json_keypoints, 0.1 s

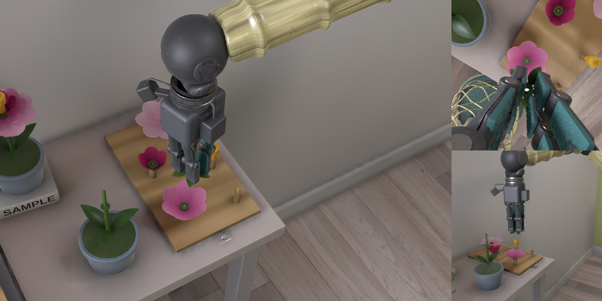R 582 -144 160, -1 -1 -100, -2 -100 1, 12. Camera 188 337 951, 36 -52 -77, -77 -64 7
{"arm": {"points": [583.0, -143.2, 279.8, 582.7, -127.9, 159.6, 582.0, -160.1, 159.9]}}

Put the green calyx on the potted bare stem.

{"arm": {"points": [600.0, -102.4, 306.1, 600.0, -88.4, 186.1, 599.4, -116.9, 186.1]}}
